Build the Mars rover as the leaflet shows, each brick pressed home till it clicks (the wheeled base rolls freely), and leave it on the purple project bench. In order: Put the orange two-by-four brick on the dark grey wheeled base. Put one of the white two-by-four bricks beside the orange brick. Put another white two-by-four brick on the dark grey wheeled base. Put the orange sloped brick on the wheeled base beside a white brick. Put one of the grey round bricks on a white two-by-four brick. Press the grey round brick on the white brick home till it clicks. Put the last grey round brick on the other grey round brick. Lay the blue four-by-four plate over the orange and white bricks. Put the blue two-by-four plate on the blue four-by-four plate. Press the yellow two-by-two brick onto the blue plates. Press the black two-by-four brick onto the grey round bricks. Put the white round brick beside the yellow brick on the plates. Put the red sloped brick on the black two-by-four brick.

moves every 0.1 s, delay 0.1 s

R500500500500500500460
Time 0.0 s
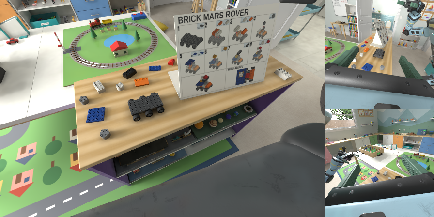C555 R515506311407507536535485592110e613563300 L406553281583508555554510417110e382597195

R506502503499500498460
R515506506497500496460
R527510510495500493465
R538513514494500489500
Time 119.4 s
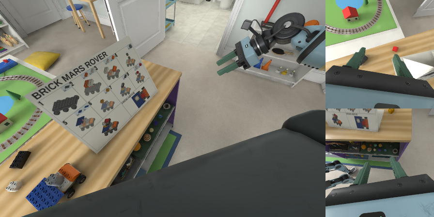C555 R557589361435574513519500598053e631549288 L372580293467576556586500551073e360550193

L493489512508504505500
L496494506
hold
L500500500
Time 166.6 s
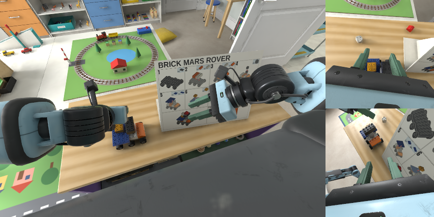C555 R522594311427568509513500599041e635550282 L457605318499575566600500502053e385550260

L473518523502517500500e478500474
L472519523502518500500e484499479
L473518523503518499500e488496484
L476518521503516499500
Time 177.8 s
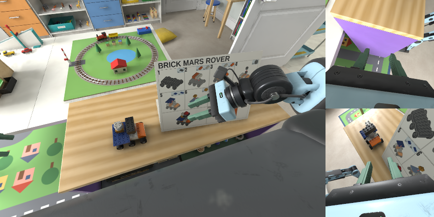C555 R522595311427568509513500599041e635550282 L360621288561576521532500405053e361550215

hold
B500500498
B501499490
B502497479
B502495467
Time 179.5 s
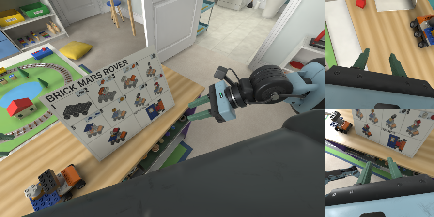C555 R522595311427568509513500599041e635550282 L360621288561577521532500405053e361550215

B503494451
B502495461
B502496471
B501498482
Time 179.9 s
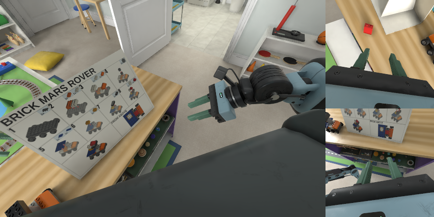C555 R522595311427568509513500599041e635550282 L360621288561577521532500405053e361550214

hold
hold
hold
hold
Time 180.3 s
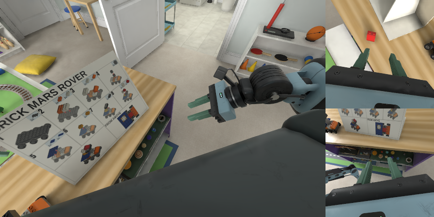C555 R522595311427568509513500599041e635550282 L360622288561577521532500405053e361550215

hold
hold
hold
R510502500500502500500 L507502507
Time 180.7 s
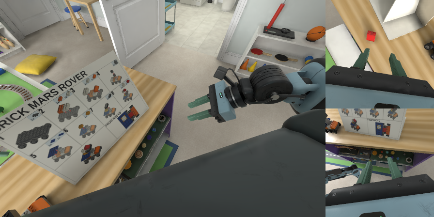C555 R522595311427568509513500599041e635550282 L360621288561577521532500405053e361550215

R521504501500503500500 L515503515
R533506501500505500500 L525505523
R542508502500507500500 L530507528
R546509502500508500500 L529508528
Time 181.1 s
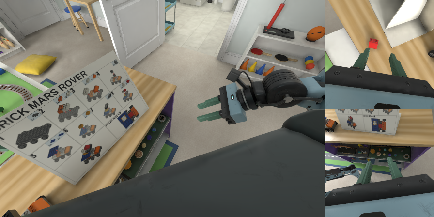C555 R533597311428568514518500598041e639546274 L368623296561577521532500405053e362550218

R548510501500508500500 L525510524
R548510498500508500500 L516514516
R547510493500508500500e506480454 L508516508
R545510486500508500500e503485452 L503511503
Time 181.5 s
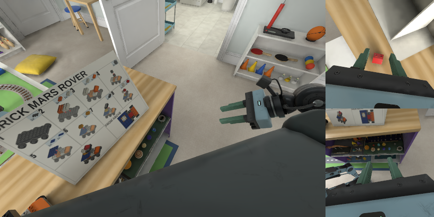C555 R554601311430568522530500595041e645534254 L377629305561577521532500405053e364553226

R542510480500509500500e500487450
R539510473500509499500e496489447
R535510469500508500500
R532510468500508500500
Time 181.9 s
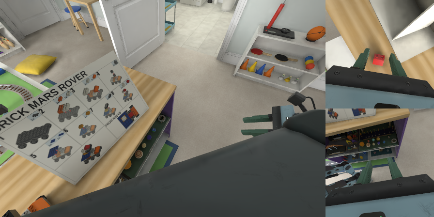C555 R572605301434568532543500590041e645529232 L378630305561577521532500405053e365555228

R530509470500507500500
R525507475500506500500
R518506483500504499500
R509504491499502499500
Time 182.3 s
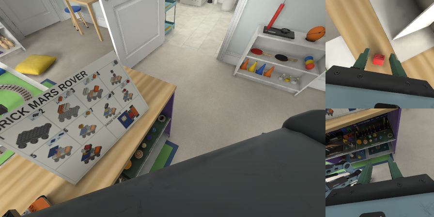C555 R584609289437568539552500585041e640529209 L378630305561577521532500405053e365555228

hold
R500500500
hold
L500501499
L499506499
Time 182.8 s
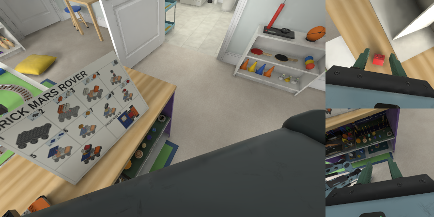C555 R585610288438568539553500585041e638528206 L378630305561577521532500405053e365555228

L499511498500501500493
L500512498
L500510499500501500500
L499509499
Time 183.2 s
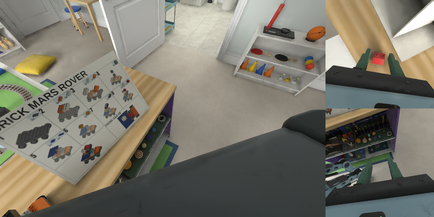C555 R585610288438568539553500585041e638528206 L378634305561577520531500405046e366557228

L500507500
L500504500
hold
L500500500
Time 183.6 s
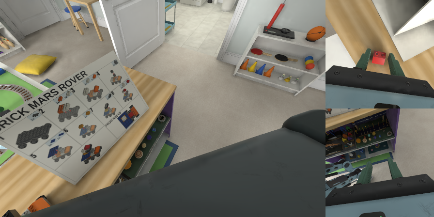C555 R585610288438568539553500585041e638528206 L378637304561577520531500405046e366558229

L500500500500500500460
L500500500500500500460
L500500500500500500462
hold
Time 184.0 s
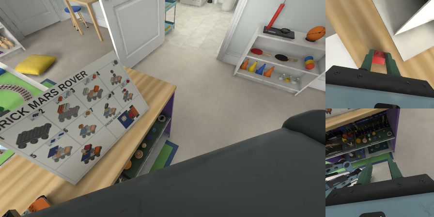C555 R585610288438568539553500585041e638528206 L377637304561577520531500405031e366558229

L500498500
L500488500e497490498
L500476500500499500500
L500462502500495500500
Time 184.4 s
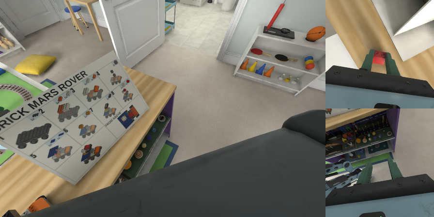C555 R585609288438568539553500585041e638528206 L377635304561577520531500405030e366556229

L500452504500490499500
L499447506500485499500
L499447506500483500500
L499447506500482500500e495476475
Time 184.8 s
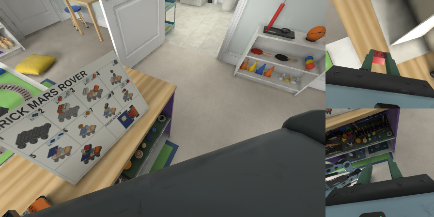C555 R585609288438568539553500585041e638528206 L377615306558577529544500410030e362547220

L499447507500481499500
L499447507500481499500
L499448507500482499500
L499446507500482499500
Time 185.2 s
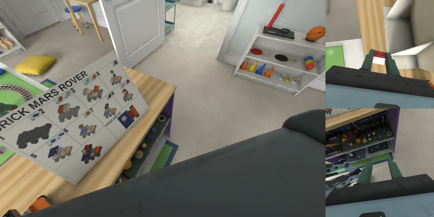C555 R585610288438568539553500585041e638528206 L377593309547577544568500426030e360539210

L498447506500481500500
L498449506500482500500
L498451506500483499500e502484498
L499460505500485499500e502485500
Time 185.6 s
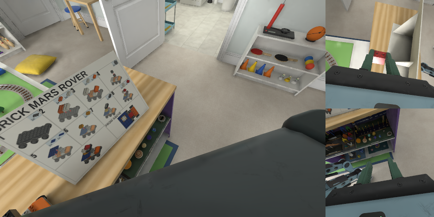C555 R585610288438568539553500585041e638528206 L376570312533576555585501448030e360533205

L499472503500489500500e502489500
L500486502
L500495501500499500500
hold
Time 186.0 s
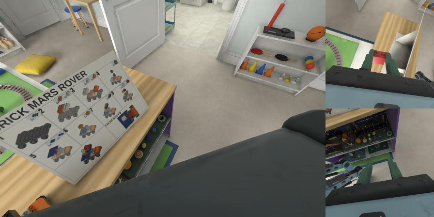C555 R585609288438568539553500585041e638528206 L375556314524576560592500462030e361528205

hold
B500500501
B502497508
B505492520
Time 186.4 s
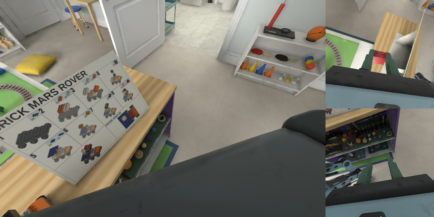C555 R585609288438568539553500585041e638528205 L375556314524576560593500462030e361528205

B508487535
B511482548
B513478558
L500500500 B515475566
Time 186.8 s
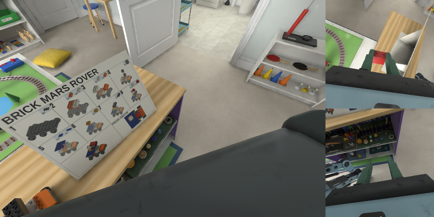C555 R585609288438568539553500585041e637528202 L375556314524576560593500462030e360528208

B517473571
B518473572
B517474570
B515476565
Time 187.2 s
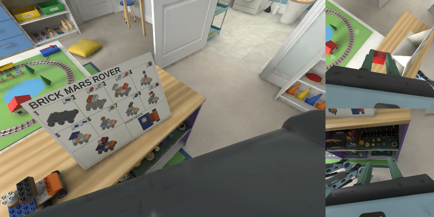C555 R585609288438568539553500585041e637528201 L375556314524576560593500462030e360528207

B513479557
B511483546
B508488533
L499501500 B504493520
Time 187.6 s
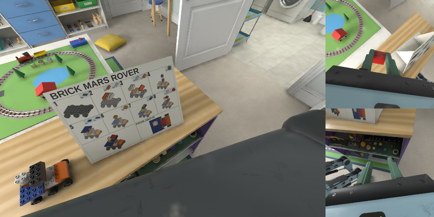C555 R585609288438568539553500585041e637528203 L375556314524576560592500462030e360528206

B501496509
B500495511
B500490523
B500483539
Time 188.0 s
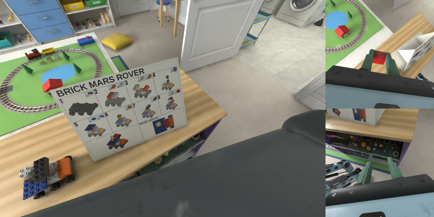C555 R586609288438568539553500585041e638528205 L375556314524576560592500462030e361528207

B501477552
B501472562
B501469568
B501468572
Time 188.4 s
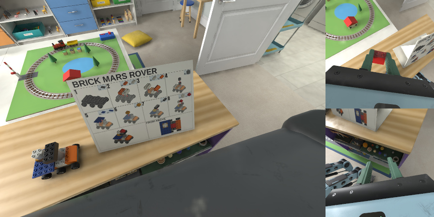C555 R585609288438568539553500585041e637528202 L375556314524576560593500462030e360528209

B502468572
B502469570
B502473562
B501477554
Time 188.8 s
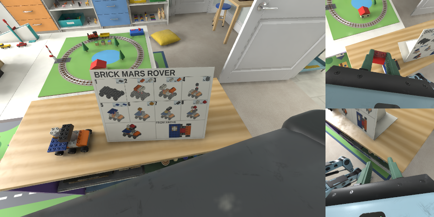C555 R585609288438568539553500585041e636528202 L375556314524576560592500462030e359528208

B500481543
B500487530
B500494515
B499497508
